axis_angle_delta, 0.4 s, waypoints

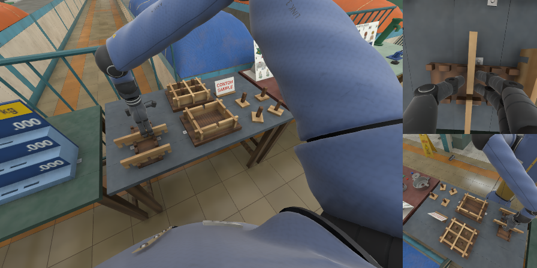R 633 205 68, 1 0 -100, -96 -30 -1, 21, tips 0 -23 177, 15 21 178, -15 21 178. Base. Camera 133 -12 597, 63 -9 -77, -14 -99 0

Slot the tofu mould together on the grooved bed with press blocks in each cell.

position: 0.0 0.0 0.0; rotation: 0.69 -0.59 -0.41 0.4; gripper: 0.9; thumb: 0.0 0.7 0.0; index: 0.0 -0.4 0.0; middle: 0.0 -0.5 0.0
base: 0.0 0.0 0.0
